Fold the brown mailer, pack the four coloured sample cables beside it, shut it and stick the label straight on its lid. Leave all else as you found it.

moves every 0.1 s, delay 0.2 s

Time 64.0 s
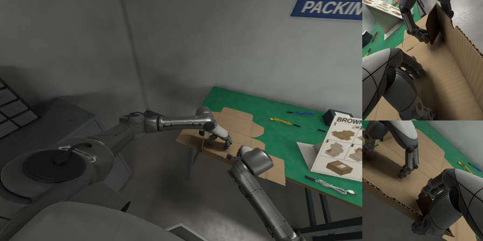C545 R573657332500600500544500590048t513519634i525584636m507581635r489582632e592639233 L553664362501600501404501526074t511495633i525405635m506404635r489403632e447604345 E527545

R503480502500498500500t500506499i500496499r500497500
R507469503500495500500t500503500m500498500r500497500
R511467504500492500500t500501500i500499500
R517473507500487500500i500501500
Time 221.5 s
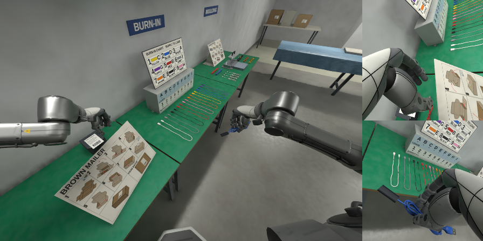C545 R565619357500600500454500589010t515531635i524560635m507554635r489553631e642585275 L407617353501600500503500400035t514475634i525423635m506423635r488423631e351533265 E492545

Rt497516496 L459502493501475496500
Rt497517495 L460502494501476497500e497498489
Rt497517495 L461502494501476497500e498498491
Rt497516496 L460502494501475497500e498499492
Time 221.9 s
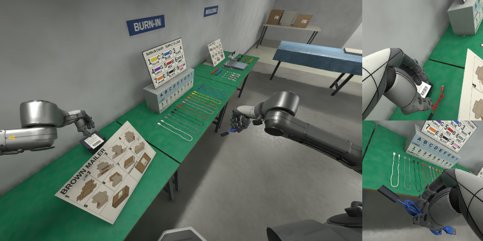C545 R565619357500600500454500589010t515531635i524560635m507554635r489553631e642585276 L390618351507600503538500408035t514475634i525423635m506423635r488423631e348535257 E492545

Rt497516496 L460502494502475497500e498501493
Rt497516496 L460504493502476497500e499500495
Rt497517496 L461511493501477497500e499504499
Rt497517496 L465520495501479497500
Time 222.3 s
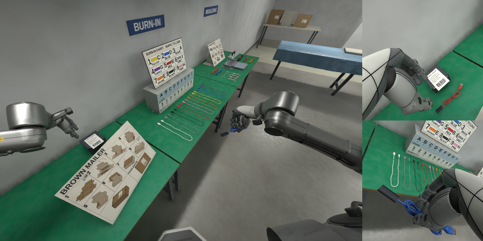C545 R565619357500600500454500589010t515531635i524560635m507554635r489553631e642585275 L372619349510599509569499427035t514475634i525423635m506423635r488423631e347534252 E492545

Rt497516495 L476532496501486498500
Rt497516495 L488540498500493500500
Rt497516495 L496544499
Rt497516496 L500544499e502525516
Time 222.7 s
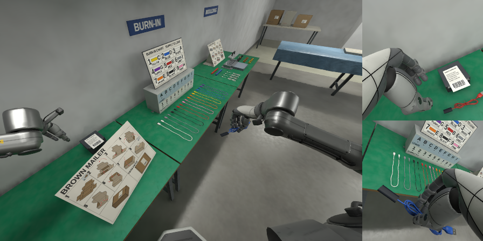C545 R565619357500600500454500589010t515531636i524560635m507554635r489553631e642585276 L358628347512598513587496450035t514475634i525423635m506423635r488423631e346537252 E492545

Rt497516496 L501544498e503525516
Rt497516496 L502543498501500500500e504526516
Rt497517496 L501543498e504528515
Rt497517496 L501544499e505531513
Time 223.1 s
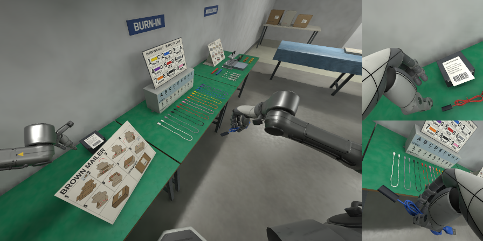C545 R565619357500600500454500589010t515531635i524560635m507554635r489552631e642585275 L357646347511598513588496452035t514475634i525423635m506423635r488423631e347547258 E492545

Rt497517496 L501545499e506531512
Rt497516495 L501539499e507528512
Rt497516495 L501523498
Rt497516495 L500507498
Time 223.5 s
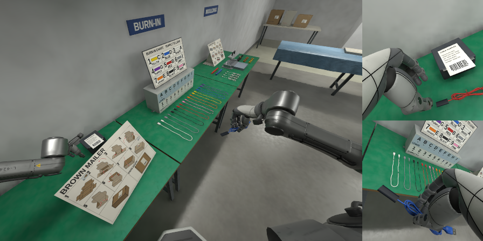C545 R565619357500600500454500589010t515531635i524560635m507554635r489553631e642585276 L357666347512598513588496452035t514475634i525423635m506423635r488423631e349559263 E492545

Rt497516496
Rt497516496
Rt497516496
Rt497517496
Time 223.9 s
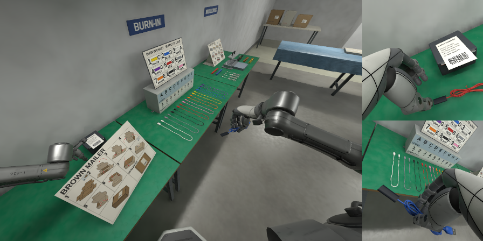C545 R565619357500600500454500589010t515531635i524560635m507554635r489553631e642585275 L357672347512598514588496452035t514475634i525423635m506423635r488423631e350564265 E492545

Rt497517496 L501498499
Rt497517496
Rt497517496i500493498
Rt497517495
Rt497516495
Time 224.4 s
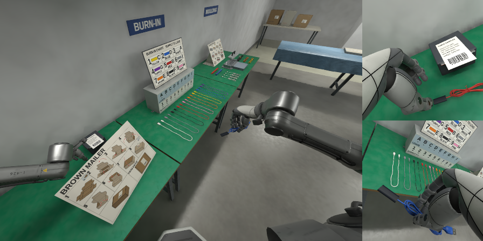C545 R565619357500600500454500589010t515531635i524560635m507554635r489553631e642585275 L357672347512598514588496452035t514475634i525423635m506423635r488423631e350564264 E492545

Rt497517495i498494498
Rt497517495 L502507503
Rt497517496 L505519509
Rt497516495i499493497 L508528513500501500500
